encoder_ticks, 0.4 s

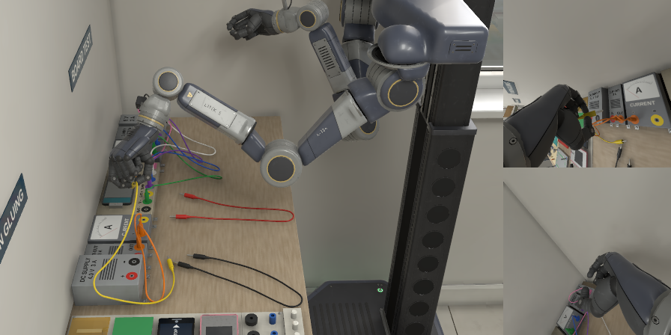R joints -79 40 51 141 -66 -78 72, 435 -195 332, 89 19 -42, 21 -98 0, 10, tips 18 29 107, 18 65 108, 7 43 74, -10 40 66, -21 39 59. L joints 6 57 -19 65 -24 -97 24, 639 293 174, -15 35 -92, -86 -51 -5, 0, tips 17 -35 106, 19 -56 107, 6 -45 63, -10 -43 56, -22 -42 51. Torso joints 615. Base. Camera 432 1468 999, -3 -83 -55, -100 3 1
1152,2504,2625,3651,1293,1160,2863,10,18,29,107,18,65,108,7,43,74,-10,40,66,-21,39,59,2117,2691,1829,2791,1778,943,2317,0,17,-35,106,19,-56,107,6,-45,63,-10,-43,56,-22,-42,51,615,0,0,2048

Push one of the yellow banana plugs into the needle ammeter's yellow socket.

1152,2504,2625,3651,1293,1160,2863,10,18,29,107,18,65,108,7,43,74,-10,40,66,-21,39,59,2122,2596,1722,2912,1754,995,2151,0,18,-41,103,20,-51,105,6,-45,63,-10,-43,55,-21,-41,51,615,0,0,2048
